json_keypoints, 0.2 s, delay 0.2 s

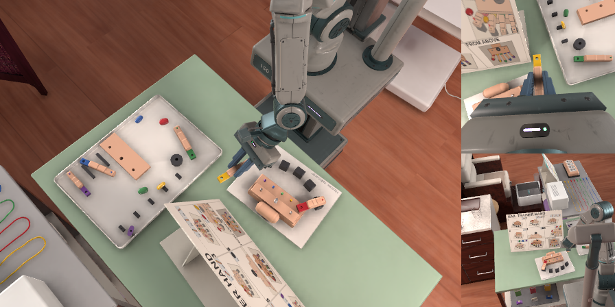R 476 112 947, 56 -11 -82, -19 -98 0, 17. Base. Camera 797 329 1904, -33 -24 -91, -71 70 7
{"arm": {"points": [408.6, 124.6, 1045.3, 479.1, 130.0, 946.6, 472.0, 93.3, 946.6]}, "base": [0.0, 0.0, 0.000]}

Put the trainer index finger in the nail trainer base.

{"arm": {"points": [361.7, 211.8, 1047.6, 430.1, 215.0, 948.4, 427.9, 194.8, 948.4]}}
